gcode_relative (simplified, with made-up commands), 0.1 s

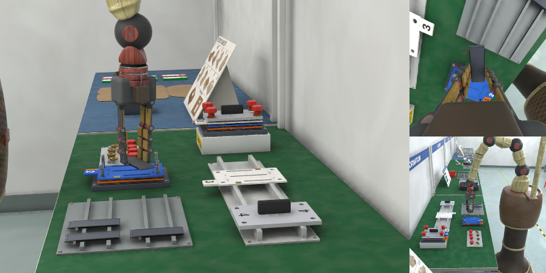R 489 -40 895, -4 3 -100, -90 -44 2, 37. Base. Camera 469 -1563 1277, 12 97 -22, 99 -12 -2

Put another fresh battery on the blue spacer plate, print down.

G91 G1 X-4.2 Y20.7 Z0.4 A0.6 B-0.1 C9.9 S29.5
